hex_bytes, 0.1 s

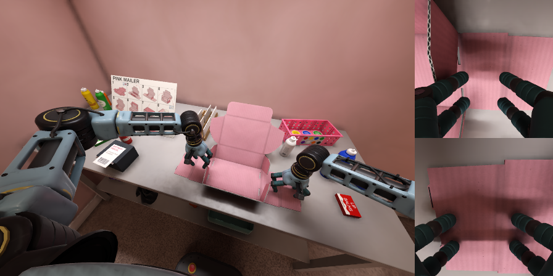R 327 565 261, 0 100 0, -95 0 30, 60, tips 19 -38 120, 19 38 120, -19 39 120, -19 -38 120. L -33 507 364, 10 99 3, -94 9 32, 36, tips 19 26 131, 19 -26 131, -19 -26 131, -19 26 131. Base. Head 17 45. Camera 572, 0 70 71, 100 0 0

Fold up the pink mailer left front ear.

8008008008008008007A58008008008008008008008008008008008007ED7847E17F0748807AC8800800800800800800800800800800800800800800800800800
